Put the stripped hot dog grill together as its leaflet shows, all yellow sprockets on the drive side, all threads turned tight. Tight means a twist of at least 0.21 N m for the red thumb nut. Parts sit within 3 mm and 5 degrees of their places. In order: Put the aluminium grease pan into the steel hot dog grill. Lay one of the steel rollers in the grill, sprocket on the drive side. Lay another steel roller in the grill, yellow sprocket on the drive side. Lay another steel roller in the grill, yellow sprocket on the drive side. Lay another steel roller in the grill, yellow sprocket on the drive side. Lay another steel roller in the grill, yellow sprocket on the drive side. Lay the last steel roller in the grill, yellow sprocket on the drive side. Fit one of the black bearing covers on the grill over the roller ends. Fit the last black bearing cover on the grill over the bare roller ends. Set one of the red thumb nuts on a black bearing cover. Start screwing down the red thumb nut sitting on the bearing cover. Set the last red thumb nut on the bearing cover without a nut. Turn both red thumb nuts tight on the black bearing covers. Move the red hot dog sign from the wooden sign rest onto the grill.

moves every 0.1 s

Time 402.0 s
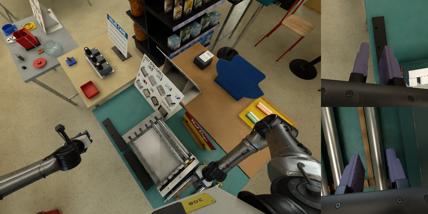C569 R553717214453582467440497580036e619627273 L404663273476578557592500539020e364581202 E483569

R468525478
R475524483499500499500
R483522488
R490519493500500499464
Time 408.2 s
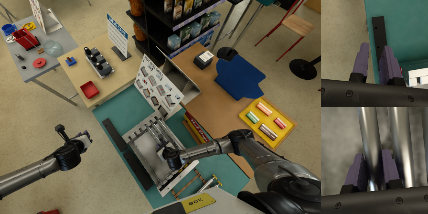C569 R502705264463582544577501563025e596647263 L404663273476578557592500539020e364581202 E483569

hold
hold
R500500500500500500510
R500500500500500500507
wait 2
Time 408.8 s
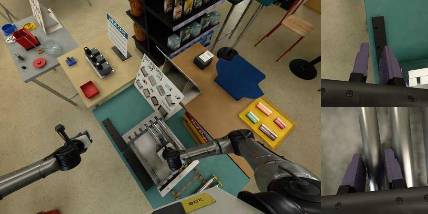C569 R502705264463582544577501563031e596647263 L404663273476578557592500539020e364581202 E483569

hold
hold
R500489500500499500500
R500467500500497500500
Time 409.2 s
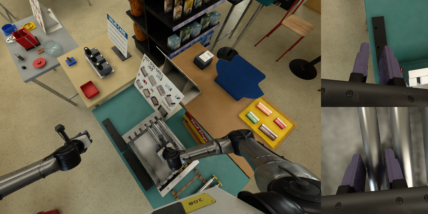C569 R502704264464582544577501563032e596647263 L404663273476578557592500539020e364581202 E483569

R503457498500493500504
R509462492501487500500
R518475484500483500500
R526488478500481500500
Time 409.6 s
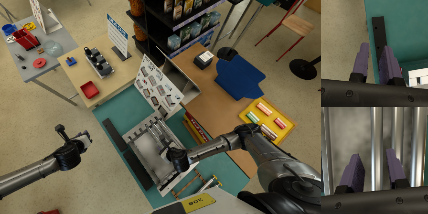C569 R506688260456582537566500576036e603641269 L404663273476578557592500539020e364581202 E483569

R531496475500481500500
R533499473500481500500
R533500472500481500500
R533501472500481500500
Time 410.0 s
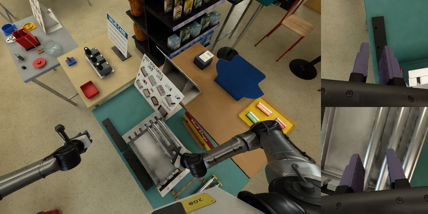C569 R518687251449582526545500589036e617632269 L404663273476578557592500539020e364581202 E483569

R534501472500482500500
R534500473500482500500
R534500472499481500500
R534500472499481500500
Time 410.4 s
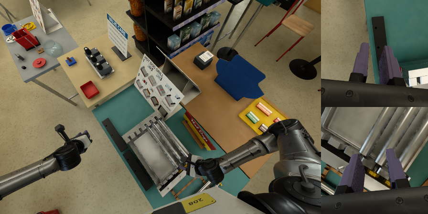C569 R534687237443582509516500599036e629622268 L404663273476578557592500539020e364581202 E483569

R534500472500482500500
R534500473500481500500
R534502473500481500500
R535505473500481500500
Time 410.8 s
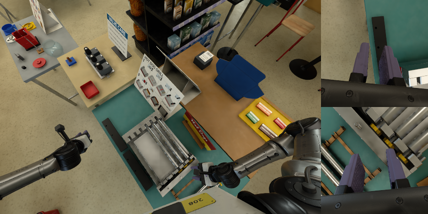C569 R549687226443582494488500599036e638612266 L404663273476578557592500539020e364581202 E483569

R535511472500482500500
R534518473499482500500
R533526474499481500500
R532533475500481499500
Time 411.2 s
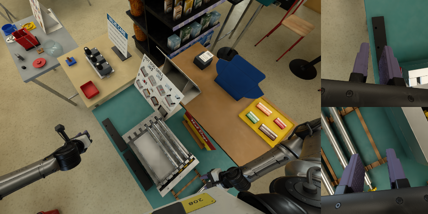C569 R563694214446582478462500593036e641608265 L404663273476578557592500539020e364581202 E483569

R532537475500482499500
R532538475500482500500
R526529481500486500500
R513514491500493499500
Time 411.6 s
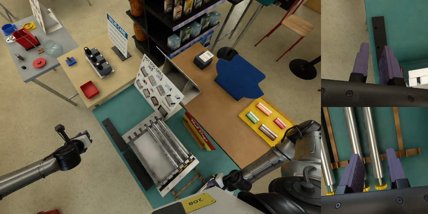C569 R576709205453582466441500580036e638614263 L404663273476578557592500539020e364581202 E483569

R503503498
R499500501500500500500
hold
hold
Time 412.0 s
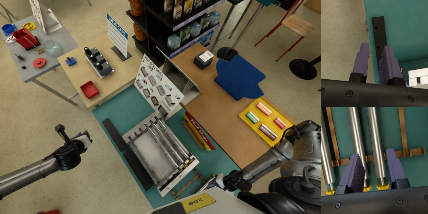C569 R577709204454582465439500579036e637615264 L404663273476578557592500539020e364581202 E483569

R484511488
R468522476
R458527470
R461526472
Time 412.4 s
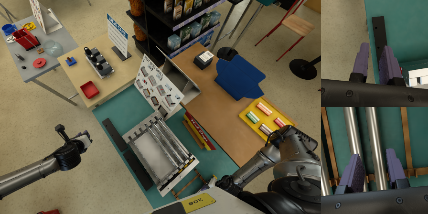C569 R566717196454582465439500580036e628628261 L404663273476578557592500539020e364581202 E483569

R469525477
R475524482
R483523488
R490520493500500500464
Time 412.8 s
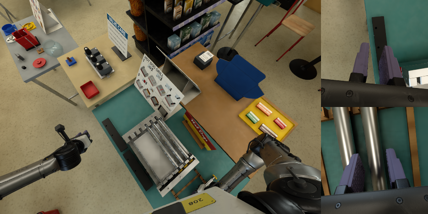C569 R556726188454582465439500580036e616640255 L404663273476578557592500539020e364581202 E483569

R496512497e495506491
R499505499
hold
hold
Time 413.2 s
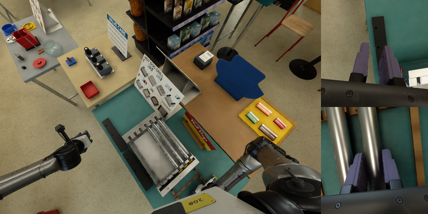C569 R554731187454582465439500580025e615642253 L404663273476578557592500539020e364581202 E483569

hold
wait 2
R500494500
R500485500
R501468500
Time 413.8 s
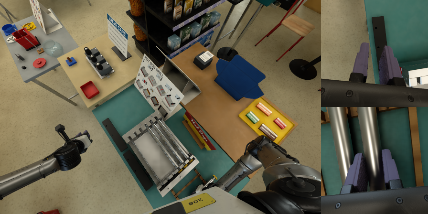C569 R554728187454582465439500580025e616641254 L404663273476578557592500539020e364581202 E483569

R501453500
R501445500
R500444500
R499445500
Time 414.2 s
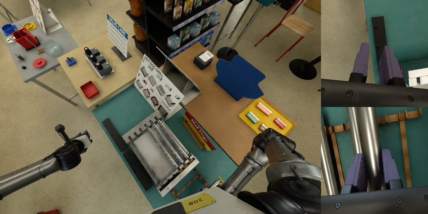C569 R554707187454582465439500580025e621634261 L404663273476578557592500539020e364581202 E483569

R497446502500502500500
R490453510500507500500
R481462519500513500500
R475477527500517501500
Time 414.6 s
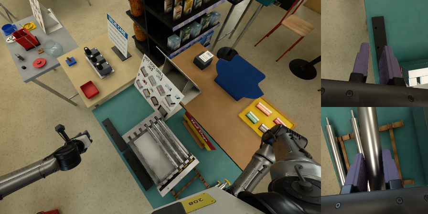C569 R550687191452582470448500585025e626628263 L404663273476578557592500539020e364581202 E483569

R474490529500518501500
R474497530500519500500
R473499530500519500500
R473499530500519501500
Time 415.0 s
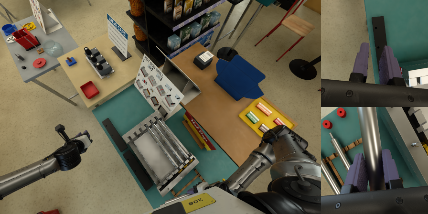C569 R539684204445582484473500596025e625629263 L404663273476578557592500539020e364581202 E483569

R474499530500519500500
R475499530500519500500
R474499530500519500500
R475499530501518500500
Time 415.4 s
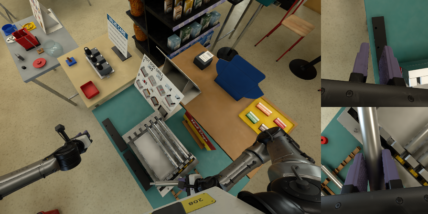C569 R528684217443582500501501600025e621633262 L404663273476578557592500539020e364581202 E483569

R475499530501518500500
R475499530500519500500
R475499530500519500500
R475499530500519500500
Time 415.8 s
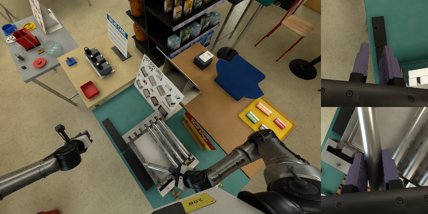C569 R518684228445582514525500597025e614639261 L404663273476578557592500539020e364581202 E483569

R476499530500519500500
R476498530501519501500
R476499530501518500500
R475499530500518500500
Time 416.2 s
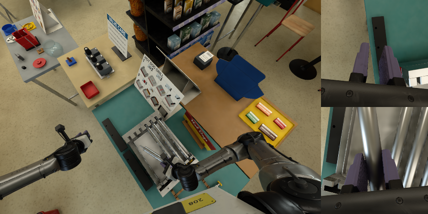C569 R506684242451582530553500585025e604645259 L404663273476578557592500539020e364581202 E483569

R475499530500519500500
R476502529500519500500
R478509527500517500500
R485523519501512500500
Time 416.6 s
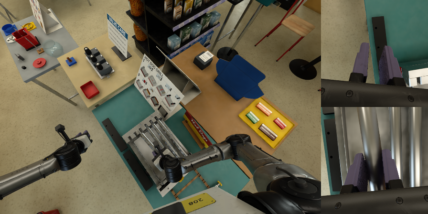C569 R496686255461582542574500567025e592650258 L404663273476578557592500539020e364581202 E483569

R493532509501506500500
R499524502500502500500
hold
R500500500
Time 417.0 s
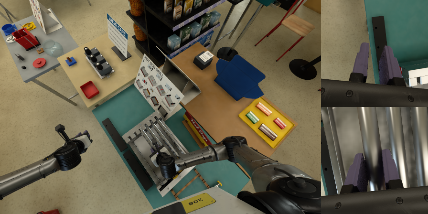C569 R494695257464582545578500563025e590652256 L404663273476578557592500539020e364581202 E483569

hold
R500500499
R500505500
R500511500
R500514500
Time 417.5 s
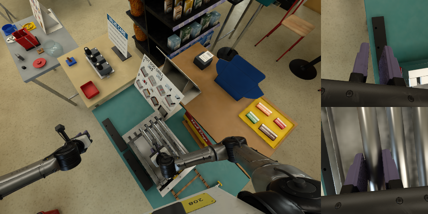C569 R494697257464582545578500563025e590652255 L404663273476578557592500539020e364581202 E483569

R500515500
R500516500
R500515499
R500509499
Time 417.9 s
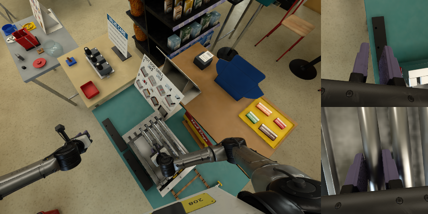C569 R494704257464582545578500563025e589652254 L404663273476578557592500539020e364581202 E483569

hold
hold
R500500500500500500510
R500500500500500500507
hold
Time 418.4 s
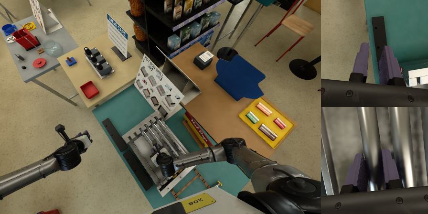C569 R494705257464582545578500563025e589653254 L404663273476578557592500539020e364581202 E483569

hold
hold
hold
R501496500
R500478500500498500500
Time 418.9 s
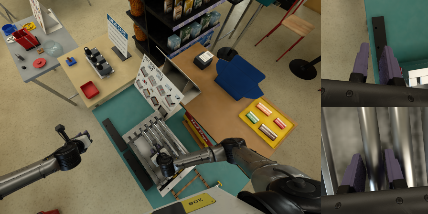C569 R494704257464582545578500563032e589653254 L404663273476578557592500539020e364581202 E483569

R501459499500495500504e507495508
R508457495500490500500
R517468488500485500500
R528482480500482500500
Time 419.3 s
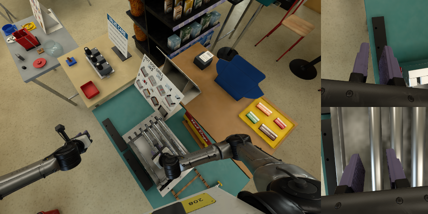C569 R497689254458582539568500573036e595649259 L404663273476578557592500539020e364581202 E483569

R536493475500481500500
R540499472500481500500
R540501472500481500500
R540501471500481500500
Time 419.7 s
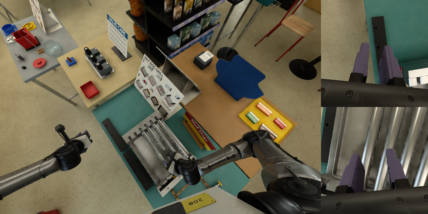C569 R513687243449582526546500589036e612640261 L404663273476578557592500539020e364581202 E483569

R540500471500481500500
R541500471500481500500
R541501471499481500500
R541500471499481500500
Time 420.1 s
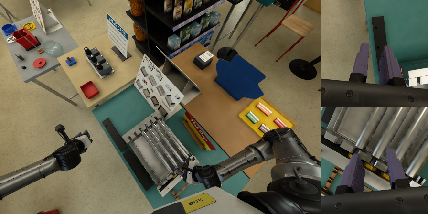C569 R528687233444582513523500597036e628628261 L404663273476578557592500539020e364581202 E483569

R540500472500481500500
R540501472500481500500
R541503471500481500500
R541507471500481500500
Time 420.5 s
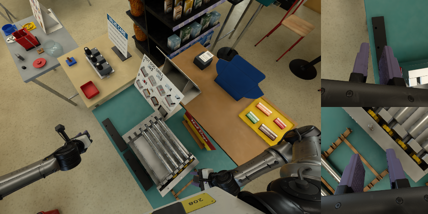C569 R548687219443582495491500600036e638616260 L404663273476578557592500539020e364581202 E483569

R541513472500482499500
R540521473500482499500
R539527473499482500500
R538529473499481500500
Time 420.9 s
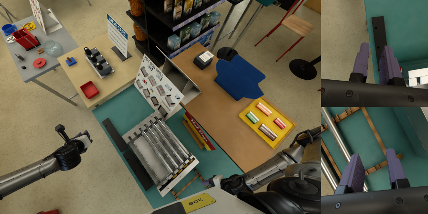C569 R563694209446582482468500595036e643611258 L404663273476578557592500539020e364581202 E483569

R539530474500482500500
R539531474500482500500
R536529475500483499500
R522518485500489499500
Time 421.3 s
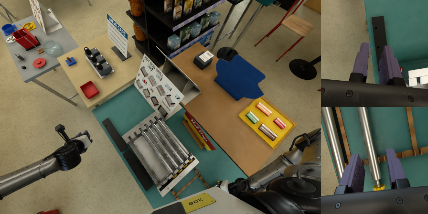C569 R581708196453582467442500581036e642614256 L404663273476578557592500539020e364581202 E483569

R508506495
hold
hold
hold
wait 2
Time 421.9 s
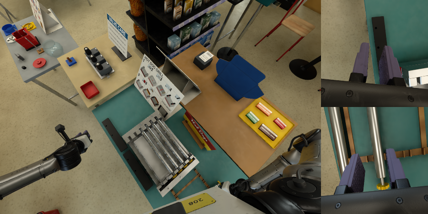C569 R583710195455582465439500579036e642614256 L404663273476578557592500539020e364581202 E483569

R499500501
hold
hold
hold
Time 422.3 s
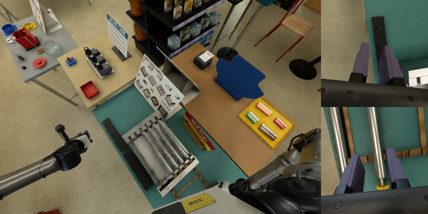C569 R583710195455582465439500579036e642614256 L404663273476578557592500539020e364581202 E483569

R484512488
R468523477
R459527470
R462526472500501501500
